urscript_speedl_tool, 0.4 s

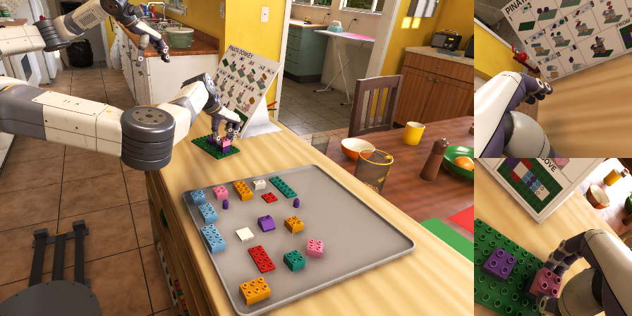R -25 445 898, -1 100 1, 76 0 65, 27, tips 15 26 124, 24 68 125, 6 68 125, -10 43 56, -22 42 51. L -291 247 1106, 0 100 0, -69 0 -72, 96, tips 15 12 123, 21 -106 124, 4 -106 125, -13 -107 122, -28 -104 102. Camera 495, 2 50 87, 100 -4 0

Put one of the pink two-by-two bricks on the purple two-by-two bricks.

speedl(in_tool([0.000, 0.000, 0.023, 0.00, 0.00, 0.00]), a=5) # right
rq_move(227) # right
set_thumb([0.010, 0.057, -0.031]) # right
set_index([-0.004, -0.029, -0.011]) # right
set_middle([-0.001, -0.027, -0.012]) # right
set_ring([0.000, -0.001, 0.003]) # right
set_little([0.000, 0.000, 0.000]) # right
speedl(in_tool([0.000, 0.000, 0.000, 0.00, 0.00, 0.00]), a=5) # left
rq_move(0) # left
set_thumb([0.000, 0.000, 0.000]) # left
set_index([0.000, 0.000, 0.000]) # left
set_middle([0.000, 0.000, 0.000]) # left
set_ring([0.000, 0.000, 0.000]) # left
set_little([0.000, 0.000, 0.000]) # left
